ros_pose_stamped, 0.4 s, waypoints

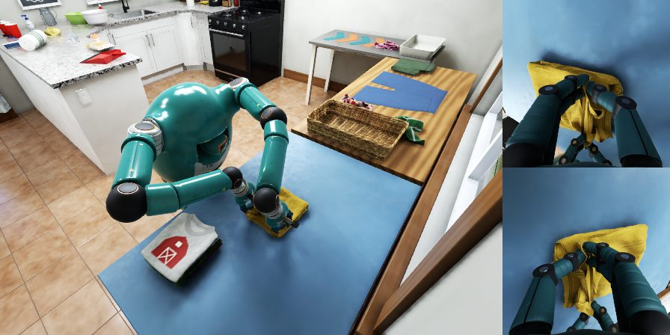R 402 -37 824, 0 42 -91, 0 91 42, 0, tips 0 -8 144, 12 4 146, -12 5 147. L 546 -33 827, 1 43 -90, 0 -90 -43, 0, tips 0 6 145, 12 -3 147, -12 -6 147. Base. Camera 838 -491 1574, -52 54 -66, 73 68 -3
right_pose: {position: {x: 0.4022, y: -0.0371, z: 0.8240}, orientation: {x: -0.001, y: -0.977, z: -0.212, w: 0.001}}
right_gripper: {position: 0.0000}
right_thumb: {thumb_x: 0.0000, thumb_y: -0.0079, thumb_z: 0.1444}
right_index: {index_x: 0.0115, index_y: 0.0043, index_z: 0.1462}
right_middle: {middle_x: -0.0115, middle_y: 0.0045, middle_z: 0.1469}
left_pose: {position: {x: 0.5461, y: -0.0334, z: 0.8268}, orientation: {x: -0.976, y: -0.001, z: -0.005, w: 0.220}}
left_gripper: {position: 0.0000}
left_thumb: {thumb_x: 0.0000, thumb_y: 0.0057, thumb_z: 0.1452}
left_index: {index_x: 0.0115, index_y: -0.0034, index_z: 0.1466}
left_middle: {middle_x: -0.0115, middle_y: -0.0061, middle_z: 0.1472}
base: {forward: 0.0000, left: 0.0000, turn_left: 0.000}

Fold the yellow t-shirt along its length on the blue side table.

right_pose: {position: {x: 0.4022, y: -0.0370, z: 0.8199}, orientation: {x: -0.001, y: -0.977, z: -0.212, w: 0.001}}
right_thumb: {thumb_x: 0.0000, thumb_y: 0.0144, thumb_z: 0.1316}
right_index: {index_x: 0.0115, index_y: -0.0140, index_z: 0.1365}
right_middle: {middle_x: -0.0115, middle_y: -0.0163, middle_z: 0.1356}
left_pose: {position: {x: 0.5470, y: -0.0327, z: 0.8226}, orientation: {x: -0.975, y: -0.001, z: -0.005, w: 0.220}}
left_gripper: {position: 0.0004}
left_thumb: {thumb_x: 0.0000, thumb_y: -0.0194, thumb_z: 0.1301}
left_index: {index_x: 0.0115, index_y: 0.0165, index_z: 0.1359}
left_middle: {middle_x: -0.0115, middle_y: 0.0151, middle_z: 0.1360}
base: {forward: 0.0000, left: 0.0001, turn_left: 0.000}
